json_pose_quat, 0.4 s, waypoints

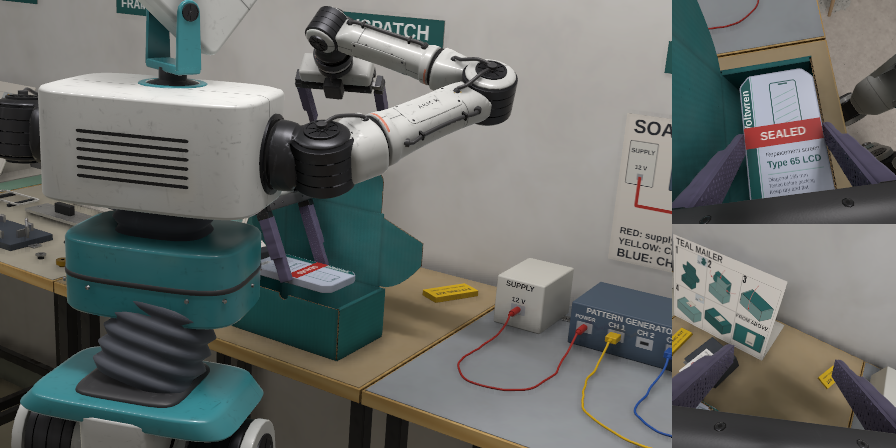R 526 -160 1184, 71 0 -70, 0 -100 0, 128. L 358 -130 931, -14 -38 -91, -93 36 0, 99. Base. Camera -1219 -579 1495, 93 23 -28, 25 -97 5
{"right": {"position": [0.526, -0.160, 1.184], "rotation": [0.001, -0.923, -0.001, -0.384], "gripper": 0.128}, "left": {"position": [0.358, -0.130, 0.931], "rotation": [0.170, 0.554, -0.806, 0.118], "gripper": 0.099}, "base": [0.000, 0.000, 0.000]}

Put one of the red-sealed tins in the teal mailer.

{"left": {"position": [0.369, -0.134, 0.884], "rotation": [0.170, 0.555, -0.806, 0.119], "gripper": 0.089}}
